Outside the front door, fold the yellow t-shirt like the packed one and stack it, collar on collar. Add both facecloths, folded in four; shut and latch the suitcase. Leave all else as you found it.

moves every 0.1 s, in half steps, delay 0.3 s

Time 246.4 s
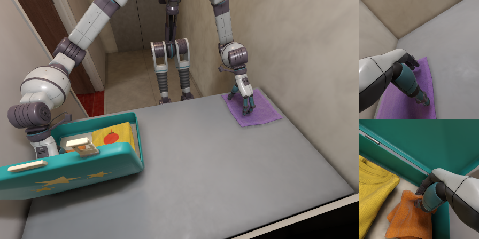C550 R391660318498600509523509403027t521534653i531581655m506582654e364607450 L586660414500600500450500587110t521507654i530376655m505377655e591644544

R500492498486500497500m500509500
R502494500486500497500t500501500m500507500
R502494500488500497500
R500494502490500497500m500499501
R498492502490500497500m500496500
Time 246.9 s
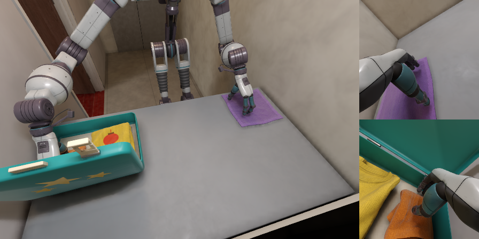C550 R391659318501600496523496403052t521522653i530593654m506597654e362609457 L586660414500600500450500587110t521507654i530376655m505377655e591644544

R500492502490500497500
R500494500492500497500m500497500
hold
hold
R502500500
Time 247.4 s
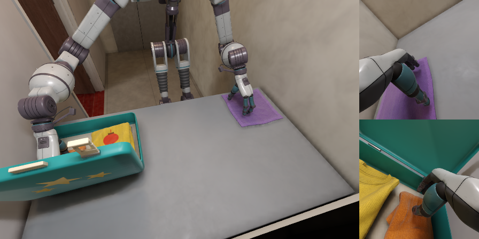C550 R391657318503599487522486403051t521523653i530593654m506594654e362611461 L586660414500600500450500587110t521507654i530376655m505377655e591644544

hold
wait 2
R500480502500498500500
R502460504500496500500
R503442508502492502500
R507440513504490502500
